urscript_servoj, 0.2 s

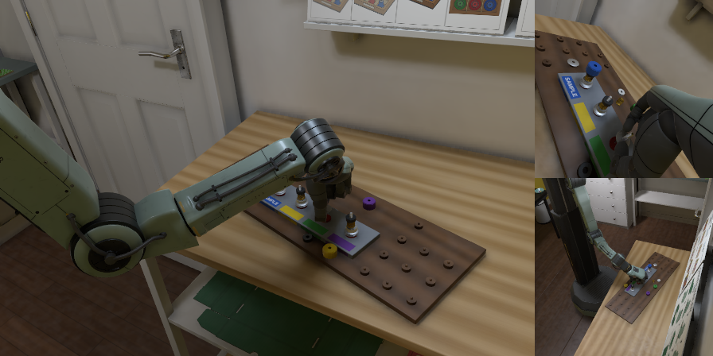R joints 16 15 88 29 -80 -52, 631 -38 852, 0 0 -100, 79 61 0, 10, tips 23 35 129, 24 75 131, 8 53 81, -13 50 72. Torso joints 706. Base. Camera 142 -632 1473, 43 70 -57, 80 -58 -12
servoj([0.2720, 0.2625, 1.5439, 0.5139, -1.4047, -0.9081])
rq_move(232)
set_thumb([0.023, 0.035, 0.129])
set_index([0.024, 0.075, 0.131])
set_middle([0.008, 0.053, 0.081])
set_ring([-0.013, 0.050, 0.072])
set_torso([0.706])
set_base([0.000, 0.000, 0.0000])

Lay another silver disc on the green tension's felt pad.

servoj([0.2718, 0.2569, 1.5044, 0.5176, -1.3631, -0.9319])
rq_move(241)
set_thumb([0.022, 0.037, 0.128])
set_index([0.024, 0.071, 0.129])
set_ring([-0.013, 0.050, 0.071])
